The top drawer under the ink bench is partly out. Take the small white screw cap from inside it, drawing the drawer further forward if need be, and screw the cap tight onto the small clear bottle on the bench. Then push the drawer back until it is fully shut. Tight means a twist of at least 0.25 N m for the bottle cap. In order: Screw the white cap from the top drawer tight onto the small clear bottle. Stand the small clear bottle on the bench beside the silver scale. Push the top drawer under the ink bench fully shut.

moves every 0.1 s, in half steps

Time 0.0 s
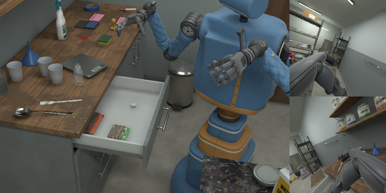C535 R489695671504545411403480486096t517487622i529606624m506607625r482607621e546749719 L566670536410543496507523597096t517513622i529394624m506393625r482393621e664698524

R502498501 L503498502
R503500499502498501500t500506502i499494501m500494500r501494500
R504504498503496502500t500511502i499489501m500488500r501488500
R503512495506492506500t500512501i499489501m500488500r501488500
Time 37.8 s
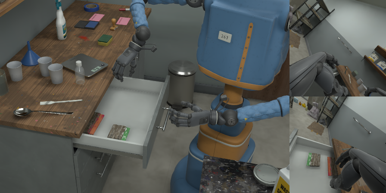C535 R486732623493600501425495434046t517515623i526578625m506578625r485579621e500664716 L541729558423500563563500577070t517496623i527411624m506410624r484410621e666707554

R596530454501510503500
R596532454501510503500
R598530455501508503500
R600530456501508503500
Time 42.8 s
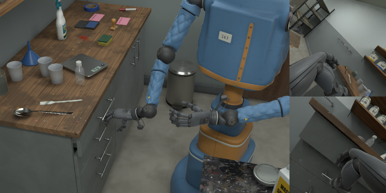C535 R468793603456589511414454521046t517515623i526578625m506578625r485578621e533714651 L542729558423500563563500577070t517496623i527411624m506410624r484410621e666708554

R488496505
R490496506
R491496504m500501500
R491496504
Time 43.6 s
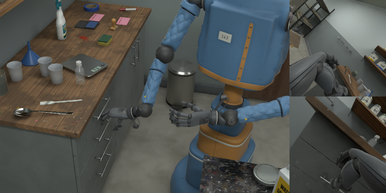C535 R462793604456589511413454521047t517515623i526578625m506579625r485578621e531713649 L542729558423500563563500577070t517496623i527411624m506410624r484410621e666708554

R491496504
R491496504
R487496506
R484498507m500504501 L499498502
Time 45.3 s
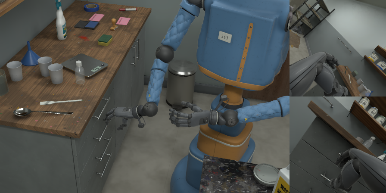C535 R470790602455589511414454521048t517515623i526578625m506581625r485578621e532716655 L542729558423500563563500577070t517496623i527411624m506410624r484410621e666707554

R561478487m500498500
R553480489
R537484492
R524490495m500499500
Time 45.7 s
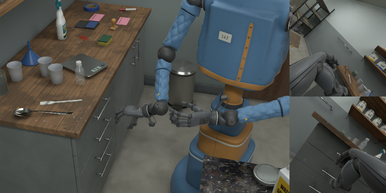C535 R481786599456589511414454522047t517515623i526578625m506579625r485578621e534718658 L542729558423500563563500577070t517496623i527411624m506410624r484410621e666707554

R512494500
hold
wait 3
R500496500
hold
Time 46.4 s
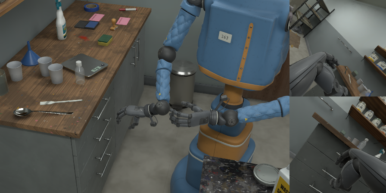C535 R483785599456589511414454522046t517515623i526578625m506578625r485578621e535718658 L542729558423500563563500577070t517496623i527411624m506410624r484410621e666707554

R500498500
hold
hold
hold
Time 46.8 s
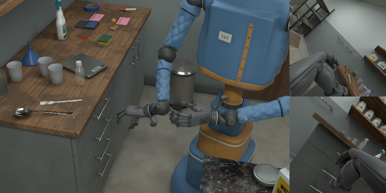C535 R482786599456589511414454522046t517515623i526578625m506578625r485578621e535718658 L542729558423500563563500577070t517496623i527411624m506410624r484410621e666707554

hold
hold
hold
hold
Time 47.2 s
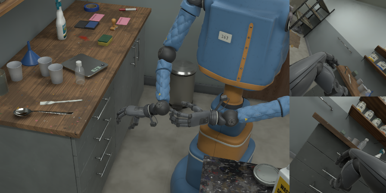C535 R482786599456589511414454522046t517515623i526578625m506578625r485578621e535718658 L542729558423500563563500577070t517496623i527411624m506410624r484410621e666707554

done
